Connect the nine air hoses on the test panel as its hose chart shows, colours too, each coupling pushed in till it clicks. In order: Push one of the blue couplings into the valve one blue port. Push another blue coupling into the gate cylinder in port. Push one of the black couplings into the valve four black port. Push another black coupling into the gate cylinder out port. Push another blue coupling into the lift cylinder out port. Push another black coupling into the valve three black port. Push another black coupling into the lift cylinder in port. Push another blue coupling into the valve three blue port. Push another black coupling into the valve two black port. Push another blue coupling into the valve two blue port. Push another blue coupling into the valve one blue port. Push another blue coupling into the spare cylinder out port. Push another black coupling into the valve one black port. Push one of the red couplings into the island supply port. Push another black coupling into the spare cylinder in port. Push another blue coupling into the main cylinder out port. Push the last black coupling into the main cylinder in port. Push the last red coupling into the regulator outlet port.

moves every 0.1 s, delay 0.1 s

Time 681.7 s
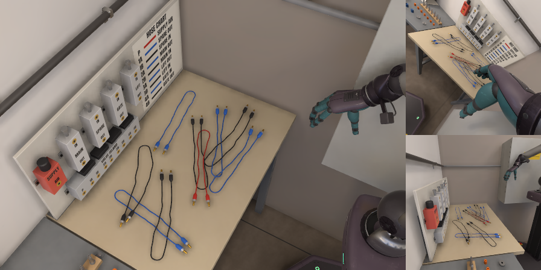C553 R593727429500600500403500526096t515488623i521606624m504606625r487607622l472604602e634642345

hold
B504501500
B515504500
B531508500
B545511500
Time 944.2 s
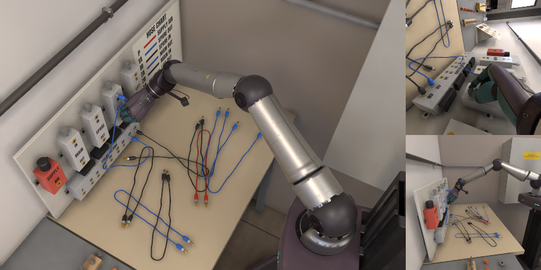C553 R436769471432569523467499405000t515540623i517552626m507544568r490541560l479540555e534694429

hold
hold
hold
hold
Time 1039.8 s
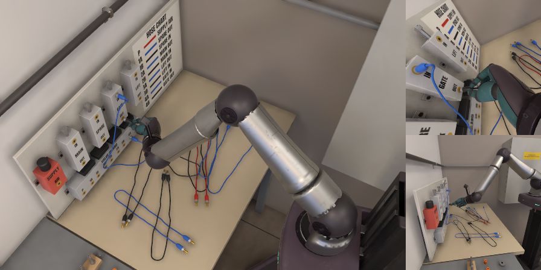C553 R442772466420539546556521580000t515539625i516557626m507544571r490540562l479539557e522681408

R494497503
R493496503
R491496504
R489497504
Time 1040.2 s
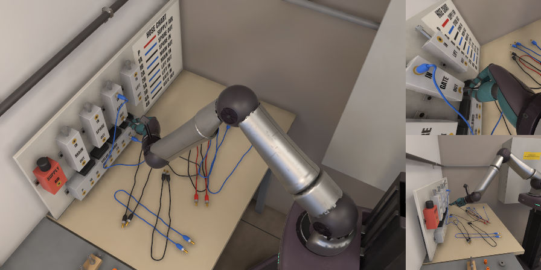C553 R442772466421539546557521580000t513539625i516557626m507544569r490541562l479540556e522681408

R488497504
R487497504
R487498504
hold
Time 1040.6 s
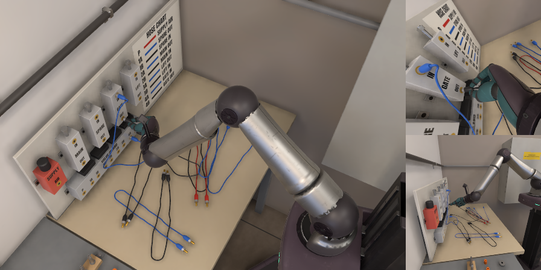C553 R441771467421539547557521579000t510540624i516559626m507544569r490541562l479540556e521681408

R489499504
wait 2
R491498503
R493498501
R493497501
R492497501
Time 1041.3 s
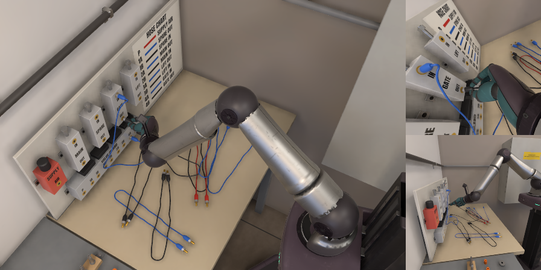C553 R441771467421540547557521579000t510541624i516560627m507544569r490541562l479540556e521681408

R490497503
R489497504
R488498504
R488498504
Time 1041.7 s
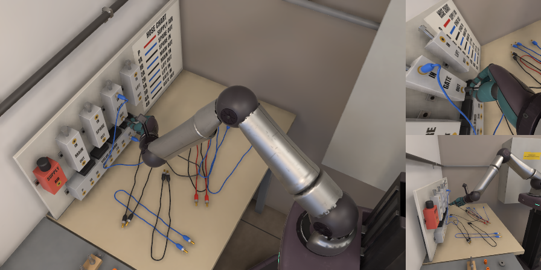C553 R440771467421539547557521579000t510541624i516560627m507544569r490541562l479540556e521681408

hold
hold
R491499503
hold
